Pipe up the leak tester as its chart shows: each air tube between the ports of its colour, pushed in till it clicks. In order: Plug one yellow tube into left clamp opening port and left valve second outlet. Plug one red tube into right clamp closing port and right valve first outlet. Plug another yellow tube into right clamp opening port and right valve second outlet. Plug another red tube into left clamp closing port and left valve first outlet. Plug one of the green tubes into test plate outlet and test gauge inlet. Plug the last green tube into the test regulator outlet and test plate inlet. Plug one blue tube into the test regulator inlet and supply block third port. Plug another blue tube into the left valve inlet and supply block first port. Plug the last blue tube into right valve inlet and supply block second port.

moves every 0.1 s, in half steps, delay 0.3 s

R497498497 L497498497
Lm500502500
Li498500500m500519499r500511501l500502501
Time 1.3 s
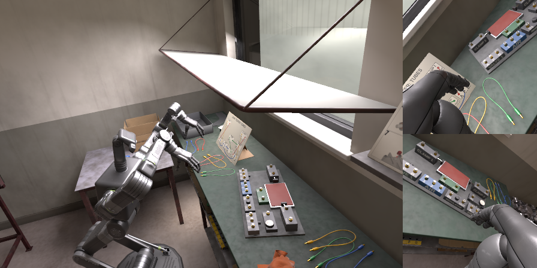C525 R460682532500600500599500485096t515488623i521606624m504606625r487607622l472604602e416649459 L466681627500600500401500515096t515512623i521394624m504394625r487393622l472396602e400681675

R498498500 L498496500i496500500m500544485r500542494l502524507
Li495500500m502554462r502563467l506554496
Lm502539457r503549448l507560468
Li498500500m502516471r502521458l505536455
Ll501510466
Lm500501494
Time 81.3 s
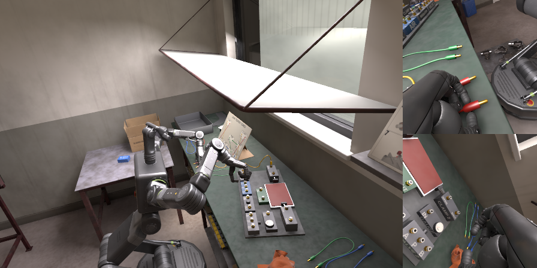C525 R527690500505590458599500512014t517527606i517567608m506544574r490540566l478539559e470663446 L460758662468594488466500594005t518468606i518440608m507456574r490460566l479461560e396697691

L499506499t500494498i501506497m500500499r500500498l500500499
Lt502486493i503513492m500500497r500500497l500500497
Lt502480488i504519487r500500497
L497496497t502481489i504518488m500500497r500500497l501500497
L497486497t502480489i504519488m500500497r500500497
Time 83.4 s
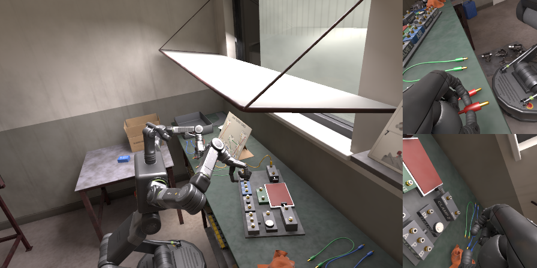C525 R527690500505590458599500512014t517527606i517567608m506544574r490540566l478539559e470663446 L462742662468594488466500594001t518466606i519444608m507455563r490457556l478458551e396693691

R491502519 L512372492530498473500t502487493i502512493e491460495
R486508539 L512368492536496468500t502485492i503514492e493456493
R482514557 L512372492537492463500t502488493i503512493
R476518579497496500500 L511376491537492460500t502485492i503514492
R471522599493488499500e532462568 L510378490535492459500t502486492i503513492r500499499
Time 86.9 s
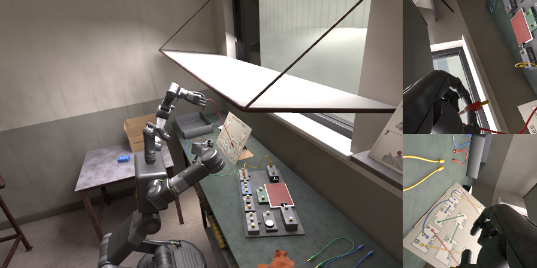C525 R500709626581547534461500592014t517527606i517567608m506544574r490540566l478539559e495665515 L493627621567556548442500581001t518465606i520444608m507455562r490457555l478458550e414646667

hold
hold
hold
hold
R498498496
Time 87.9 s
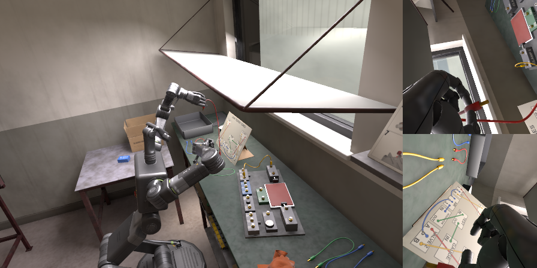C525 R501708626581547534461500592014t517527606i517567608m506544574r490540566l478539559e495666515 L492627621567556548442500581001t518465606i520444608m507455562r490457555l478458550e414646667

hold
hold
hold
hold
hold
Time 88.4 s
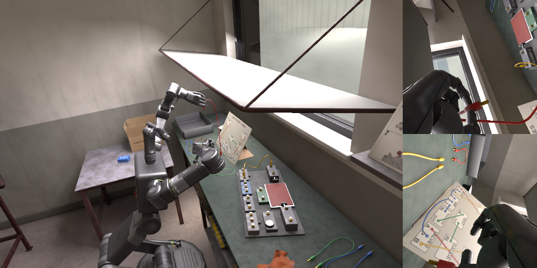C525 R501708626581547534461500592014t517527606i517567608m506544574r490540566l478539559e495666515 L492627621567556548442500581001t518465606i520444608m507455562r490457555l478458550e414646667

hold
hold
hold
hold
hold
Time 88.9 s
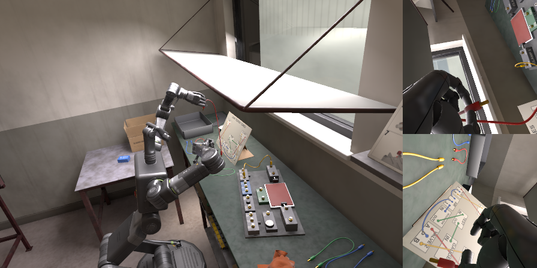C525 R501708626581547534461500592014t517527606i517567608m506544574r490540566l478539559e495666515 L492627621567556548442500581001t518465606i520444608m507455562r490457555l478458550e414646667

hold
hold
hold
hold
hold
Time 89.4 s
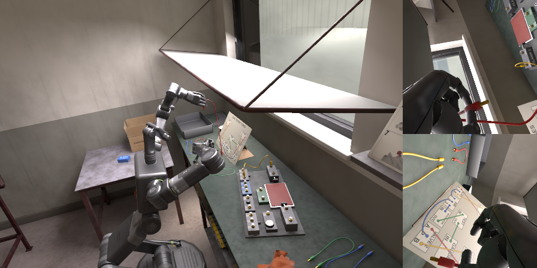C525 R501708626581547534461500592014t517527606i517567608m506544574r490540566l478539559e495666515 L492627621567556548442500581001t518465606i520444608m507455562r490457555l478458550e414646667

hold
hold
hold
hold
hold
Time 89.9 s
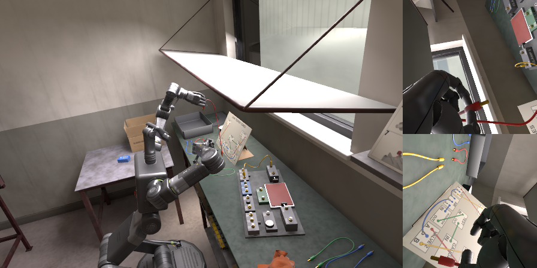C525 R501708626581547534461500592014t517527606i517567608m506544574r490540566l478539559e495666515 L492627621567556548442500581001t518465606i520444608m507455562r490457555l478458550e414646667

hold
hold
hold
hold
hold
R500500497
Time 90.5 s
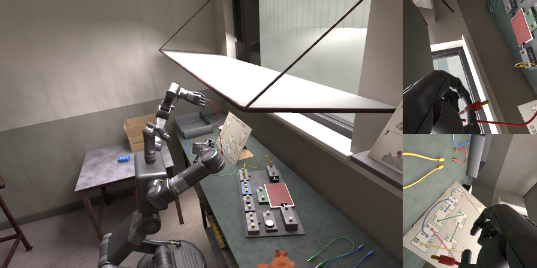C525 R501708626581547534461500592014t517527606i517567608m506544574r490540566l478539559e495666515 L492627621567556548442500581001t518465606i520444608m507455562r490457555l478458550e414646667

R508508488496500499500
R519520482491500497500
R535526483488500495500
R545526490487498496500
R549520497491500497500
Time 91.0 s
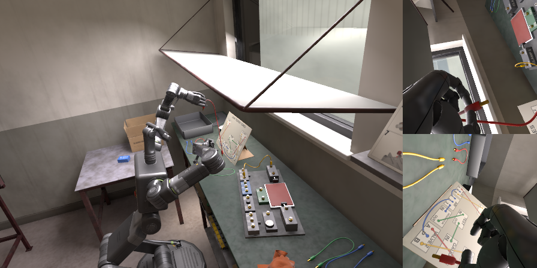C525 R502710625581547534461502592014t517527606i517567608m506544574r490540566l478539559e495666514 L492627621567556548442500581001t518465606i520444608m507455562r490457555l478458550e414646667

R544510503496500499500
R534506507
R526500508t500503500i500497500e499500507
R516500504t500505500i500495500e497496506
R509498503e497496506
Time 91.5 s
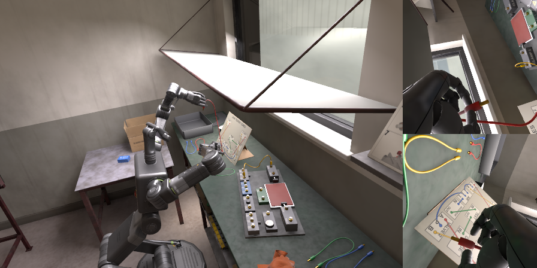C525 R513715624582548530461509592014t517527606i517567608m506544574r490540566l478539559e496667514 L493627621567556548442500581001t518465606i520444608m507455562r490457555l478458550e414646667

R503498500i501495500e501504501
R501498499t500502500i501495500e501504501
R503498497i501495500
R501496499t500502500i500495500 Lt502491496m500500501
Rt500503500i500495500
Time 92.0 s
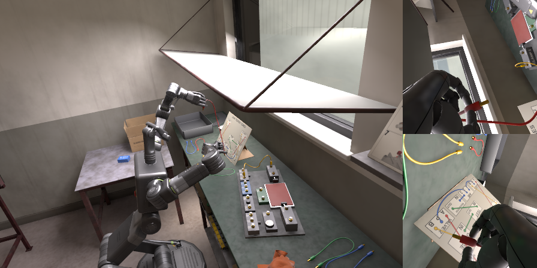C525 R516716626582548530461510591007t517531607i518562608m506544574r490540566l478539559e495667515 L492627621567556548442500581001t518465606i520444608m507455562r490457555l478458550e414646667

R499498499t500503498i500496498
R501498499t501512494i502489493m500500497r500500497l501500498
Rt502520488i504481487
Rt503522487i505480486m500500497r500500497l501500497
Rt503522486m500500497r500500497
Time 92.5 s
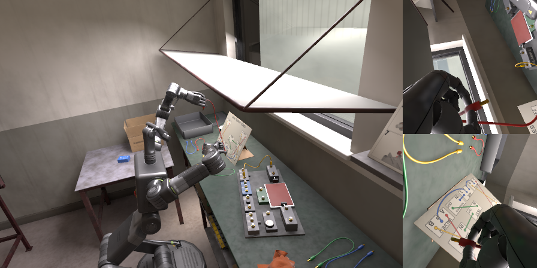C525 R517716626582548530461509592002t517533606i518556608m506544574r490540566l478539559e496667515 L492627621567556548442500581001t519466606i520444608m507455563r490457555l478458550e414646667

Rt503518489i504483488m500500497l501501498
Rt502513492i503486491m500500497r500500497l500501498
Rt501510495i502489494m500500497l500500498
Rm500500497r500501497l500500498 E492500
Rm500500497r500501497l500501498 E470500
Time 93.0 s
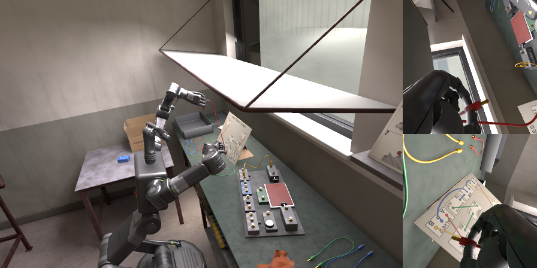C525 R517716626582548530461509592000t518535606i518556608m506544569r490540562l479540555e496667515 L492627621567556548442500581001t519466606i520444608m507455563r490457555l478458550e414646667

E437500
Rm500500497r500501498l500501498 E402500
E376500
E365500
Rm500501500r500501499 E370500
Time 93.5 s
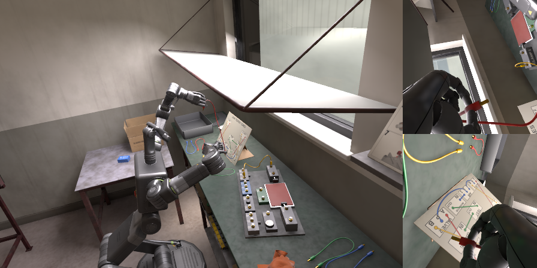C525 R517716626582548530461509591001t518534606i518556608m506544565r490541558l478541552e496667515 L492627621567556548442500581001t519466606i520444608m507455563r490457555l478458550e414646667

E392500
E426500
hold
hold
hold
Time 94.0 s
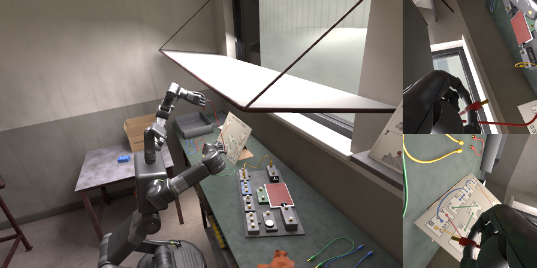C525 R517716626582548530461509592001t518534606i519556608m506545563r490542556l478542551e496667515 L492627621567556548442500581001t519466606i520444608m507455563r490457555l478458550e414646667

hold
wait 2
R499496496
R504494483498502500500
R508492467496502501500 L499500496
R513490446492504499500 L502508488500502502500
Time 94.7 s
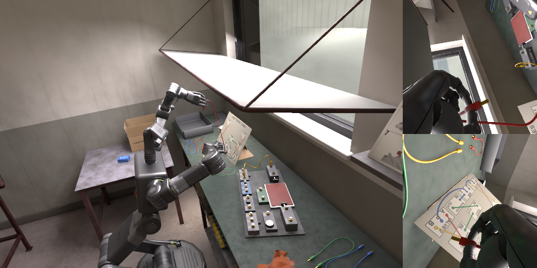C525 R517716626582548530461509592001t518534606i519556608m506545563r490542556l478542551e496667515 L492627621567556548442500581001t519466606i520444608m507455563r490457555l478458550e414646667

R519486429488508500500 L507520477503506504500
R526482408482510500500t501511494i502489493e477448445 L513538464505510505500
R532480393476512501500t501512493i502488492e467438436 L518552453507514505500
R537480382472512502500t502515492i503486491e461440436 L522568441509520509500
R540480378468514504500t502517490i502484489 L529580430509526511500
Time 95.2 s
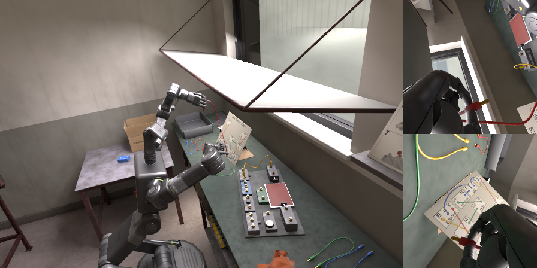C525 R519714617583549525463514592001t518534606i519556608m506545563r490542556l478542551e495663508 L493629619567557547443499582001t519466606i520444608m507455563r490457555l478458550e415646667

R542482375467514506500t502519488i501482487 L534590423510532513500
R545484379467514508500t503521487i504481486 L536590421510534513500e553522489
R551488378465512513500t503522486i505480485 L534594417510538515500t501490495e556524485
R555490378468510514500 L534592417508540513500e562530482
R557494380472510518500 L534592417504542514500e566540481
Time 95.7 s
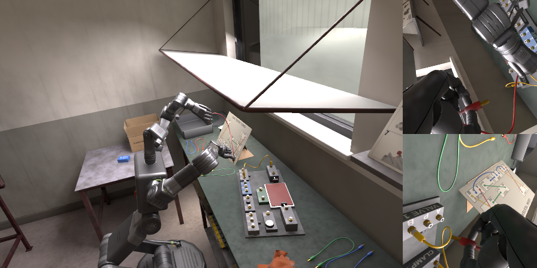C525 R530710585584555502473537589001t517535606i519556608m506545563r490542556l478542551e485649488 L501649603571559537462488592001t519466606i520444608m507455563r490457555l478458550e426651666

R563496379478510519500 L537590416502544512500t501488494i501511494e570546477
R565498381484508520500 L537588416497544510500t501489494i501510494e571552473
R567498380493506521500t503520487i504481486m500500499r499501500 L537584414495542509500
R567498380503504520500t502516491i503485490r499501499l500501499 L535582411493540507500
R567500380511502519500t502511494i503488493e503552443 L535580411491538505500t502491495i502508495
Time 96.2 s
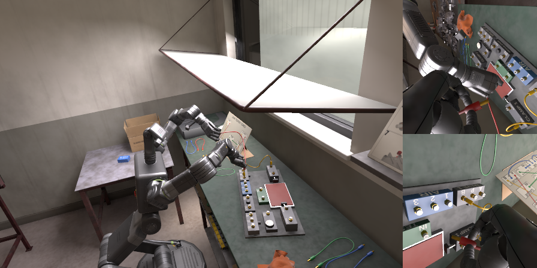C525 R542709557576563484474553581001t517535606i518556608m506545563r490542556l478542551e484652477 L509670583573566517494480598001t519466606i519444608m507455563r490457555l478458550e439658661

R569502380518502516500t502510495i502490494e497550446 L534580409486536504500t501491495
R569502382524500511500e498552452 L536578409486532504500
R569504382529500506500l501499501e500560456 L534578407486528502500t501488494i502511494
R571504380534500502500e503562463 L536576405484526500500t500489495i501510494
R569510380538502497500e502562469 L534576405484522500500
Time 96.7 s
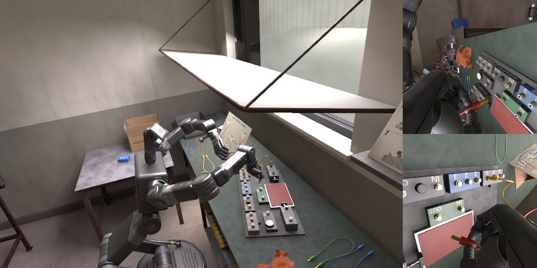C525 R561710524563577486467542585001t518535606i520556608m506545562r489543555l478543550e484667460 L520694557569571485531489594001t520466606i519444608m507455563r490457555l478458550e460677649

R564516385537502493500t501512493i499489493e508558481 L532574407488516500500t502487493i498513492
R557524398533502490500e511554494 L527570416492510499500t502485492
R549532413529504488500e514556502 L523568428t502483490i503515490
R538538435523504489500t502511494e517560506 L517560445t502481489i504517489e513528444
R524542452519504489500e513558504 L511552460t502480487i504519487e509510459
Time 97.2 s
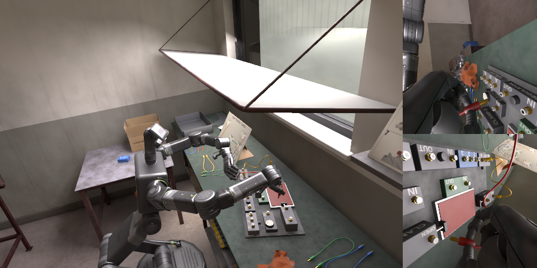C525 R577713498562578508467517593001t518534607i522556609m506545562r489543555l478542551e484679453 L528712535564569466548499588001t519465606i519444607m507455563r490457555l478458550e469692634

R511540472511502492500e506548499 L505542479e505506475
R502530488507502493500 L501530490t501484490i503515490m500500499
R500514498 L498514498t501488494i503512493m500499498
Lt500492496i501509495
R496496503 Lm499500500
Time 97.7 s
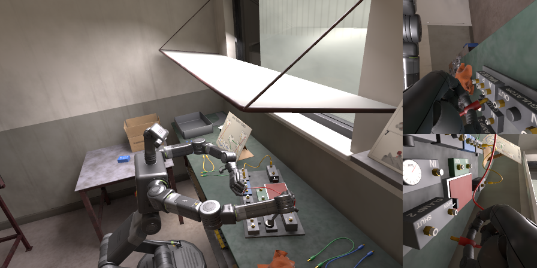C525 R587723482569569521470501595001t518534607i521556609m506545562r489543555l478542551e487694452 L533727521564568464549500587000t520465606i519444608m507455563r490457555l478458550e472698622

Lm500501501
hold
hold
L498498502
R497496506 L497498504
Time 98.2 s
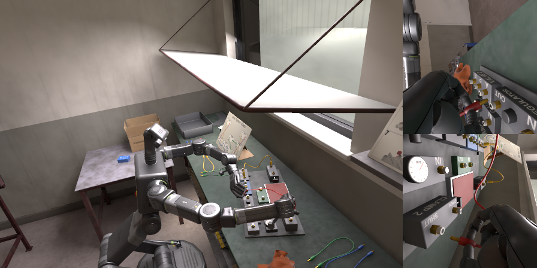C525 R587725482570568521471500596001t518534607i521556609m506545562r489543555l478542551e487694452 L533729521564568464549500587001t519466606i519444608m506455562r490457555l478458550e472699622

R495496509
hold
hold
R496496501502500500500
hold
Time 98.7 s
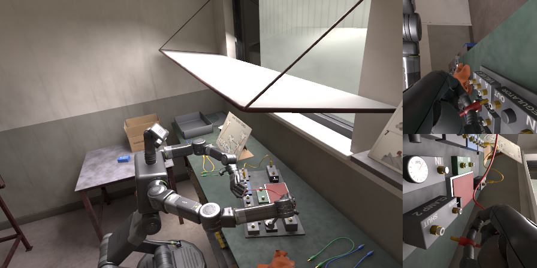C525 R587725483570568521471501596001t518534607i521556609m506545562r489543555l478542551e486694452 L533729521564568464549500587001t519466606i519444608m507455562r490457555l478458550e472699622

hold
R495504505
R493512505
R493516505
R494512503
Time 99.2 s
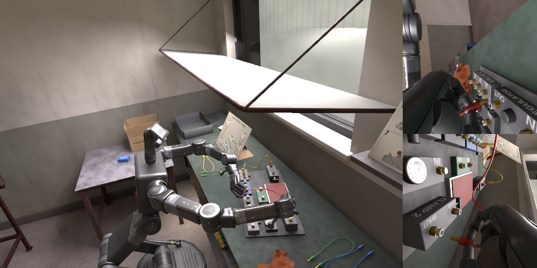C525 R587725483570568522471500596001t518534607i521556609m506545562r489543555l478542551e486695452 L533729521564568464549500587001t519466606i519444608m507455562r490457555l478458550e472699622

R495506505
Rt503511494i500490494
hold
hold
R496502503
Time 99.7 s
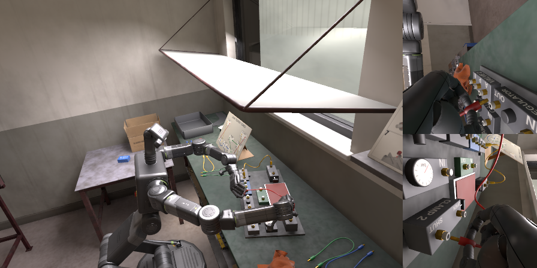C525 R586728483570568522471500596001t518534607i521556609m506545562r489543555l478542551e485696450 L533729521564568464549500587001t519466606i519444608m507455562r490457555l478458550e472699622

R496506503
R498508502
R496508503
R494506501
R489504495t503513493i500487492 L498498502
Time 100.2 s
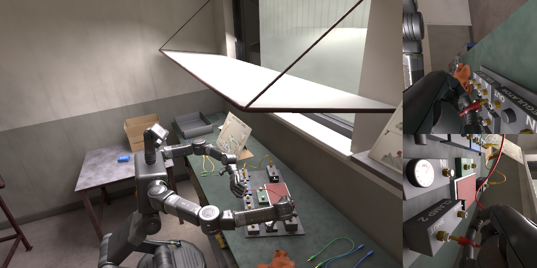C525 R586729484570568522471500596002t519534607i521556609m506545562r489543555l478542551e485697450 L533729521564568464549500587001t519466606i519444608m507455562r490457555l478458550e472699622

R487502492t504516491i500485490
R487504492t505518489i502484489
R487506494t505520488i504483489
R487508494t502521487i504480486
R489508495498500502500t502522486i505479485
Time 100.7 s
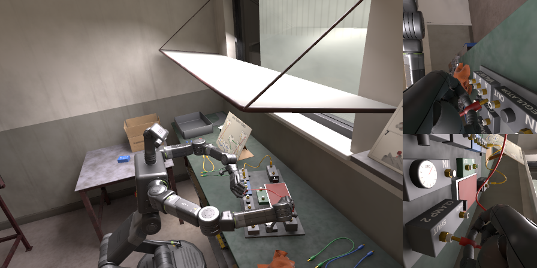C525 R585730483570568522471500596001t518534606i519556608m506545562r489543555l478542551e484697449 L533729521564568464549500587001t519466606i519444608m507455562r490457555l478458550e472699622

Ri505479484 Lt499491495
Rt504522486
hold
hold
hold
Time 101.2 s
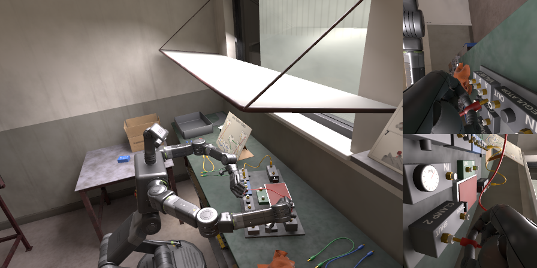C525 R584730482570568522471500596001t517535606i518556609m506545562r489543555l478542551e483697448 L533729522564568464549500587001t519466606i519444608m507455562r490457555l478458550e472699622

hold
hold
R498506500
R501504504
R503504504
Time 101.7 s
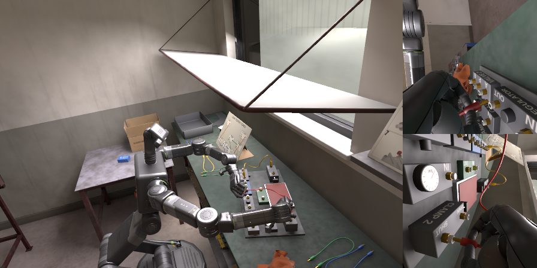C525 R584730482570568522471499596000t517535606i518556609m506545562r489543555l478542551e483697448 L533729521564568464549500587001t518465606i519444608m507455562r490457555l478458550e472699622

R503504504
R501506504
R498508502
hold
hold
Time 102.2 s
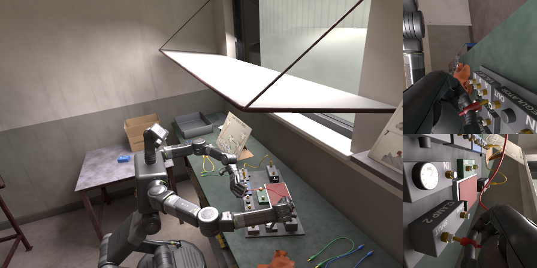C525 R585730483570568522471500596000t517535606i518556609m506545562r489543555l478542551e484697449 L533729521564568464549500587001t518465606i519444608m507455562r490457555l478458550e472699622

hold
hold
R496498501
R496490501
R501490504
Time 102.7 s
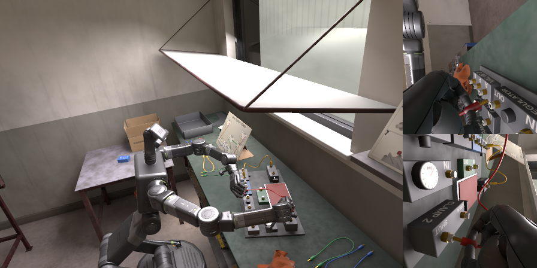C525 R585730483570568522471500596001t516535606i518556609m506545562r489543555l478542551e485697450 L533729521564568464549500587001t518465606i519444608m507455562r490457555l478458550e472699622

R503492506t503521487i505480485
Rt502516490i504483489l500501499
Rt502512494i503487493m500501499r500501499
Rt501511494i502488493
Rm500500501
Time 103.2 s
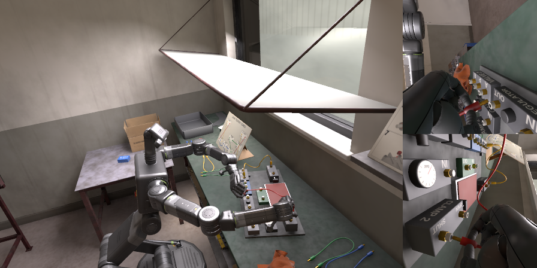C525 R586729483570568521471500596001t517535606i518556609m506545562r489543555l478542550e485697450 L533729521564568464549500587001t518465606i519444608m507455562r490457555l478458550e472699622

Rr500500501l501499501
hold
hold
Rt505512493
hold
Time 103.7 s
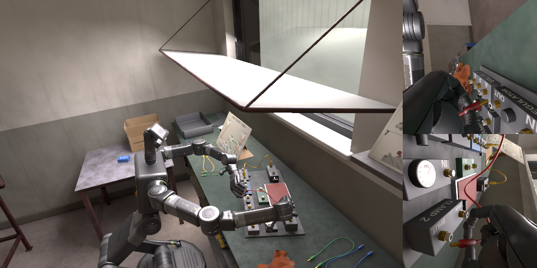C525 R586729483570568521471500596000t514534607i526554608m506545563r490544556l478542550e485697450 L533729521564568464549500587001t518465606i519444608m507455562r490457555l478458550e472699622

hold
R499496508t506513493i495490493
R500494512
hold
Ri502490494
